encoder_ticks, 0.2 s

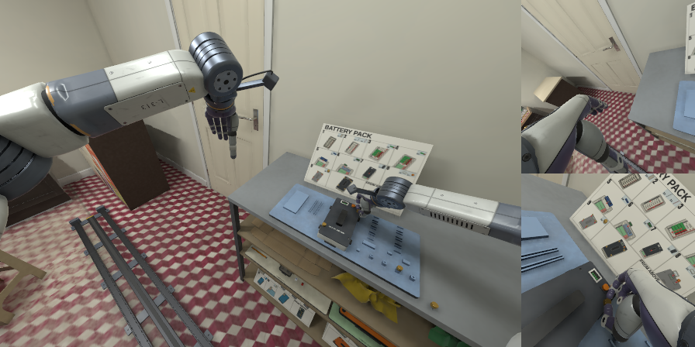R joints 92 86 -109 107 50 -53 67, 504 -501 39, 0 1 -100, 88 -47 0, 2, tips 15 34 106, 19 58 108, 7 45 63, -10 43 56, -22 41 51. L joints 112 11 -84 82 -105 91 -110, 588 -39 342, 0 0 -100, -100 0 0, 96, tips 15 12 123, 21 -106 124, 4 -106 125, -13 -107 122, -28 -104 102. Torso joints 682. Base. Camera 135 -19 560, 79 -18 -58, -23 -97 0
3092,3026,805,3268,2614,1446,2807,2,15,34,106,19,58,108,7,45,63,-10,43,56,-22,41,51,3320,2172,1094,2979,851,3083,797,96,15,12,123,21,-106,124,4,-106,125,-13,-107,122,-28,-104,102,682,0,0,2048

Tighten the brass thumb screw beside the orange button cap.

3091,3019,806,3264,2611,1429,2830,0,21,57,90,23,37,93,7,45,63,-10,42,56,-21,41,51,3320,2170,1093,2977,851,3082,796,96,15,12,123,21,-106,124,4,-106,125,-13,-107,122,-28,-104,102,682,0,0,2048
